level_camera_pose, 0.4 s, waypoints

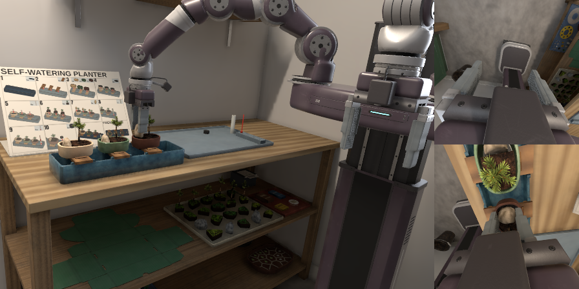R -224 251 1003, 0 100 -1, -66 1 75, 35. L 280 128 516, 0 100 0, -66 0 76, 94. Base. Camera 380, 3 27 96, 99 -10 0
R444563501500600499434501575035 L570532379500600500434500576094 B500500500

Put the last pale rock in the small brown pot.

R444567501501600501434500575032
